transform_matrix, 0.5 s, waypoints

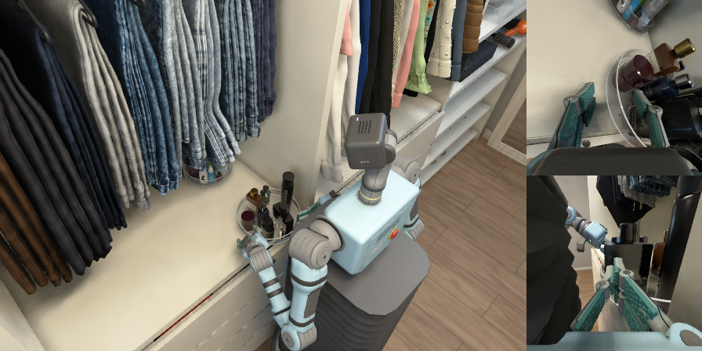R 263 -31 72, 29 96 3, 96 -29 1, 0. L 346 157 49, 70 -42 -58, -3 -83 56, 63. Camera -326 766 1377, 48 -47 -74, -69 -72 2
right matrix: -0.014 0.956 0.294 0.263 -0.028 -0.294 0.955 -0.031 1.000 0.005 0.031 0.072; gripper: 0.000
left matrix: 0.712 -0.035 0.701 0.346 0.371 -0.830 -0.418 0.157 0.596 0.557 -0.578 0.049; gripper: 0.063

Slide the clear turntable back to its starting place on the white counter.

right matrix: -0.011 0.956 0.294 0.263 -0.026 -0.294 0.956 -0.032 1.000 0.003 0.028 0.072
left matrix: 0.713 -0.035 0.700 0.347 0.370 -0.829 -0.418 0.157 0.595 0.557 -0.579 0.049; gripper: 0.004
